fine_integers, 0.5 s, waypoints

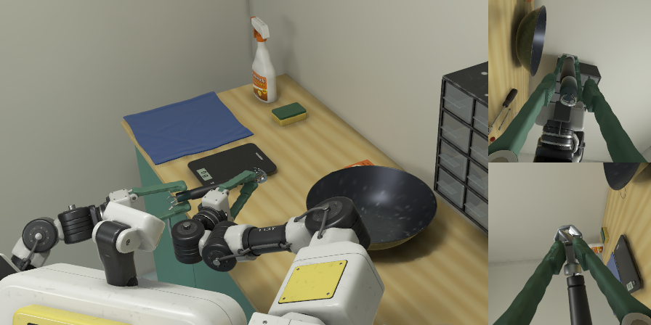R 743 -2 216, 98 -22 1, 0 -6 -100, 12. L 655 136 208, 59 -81 4, 3 8 100, 40. Camera -717 -575 1310, 77 31 -55, 33 -94 -7
74260,-156,21622,-11339,13378,-14134,1154,65495,13602,20810,14483,5314,4473,3982

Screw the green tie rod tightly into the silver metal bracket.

74254,-154,21635,-11333,13397,-14111,49,65544,13768,20732,14445,5163,4476,113
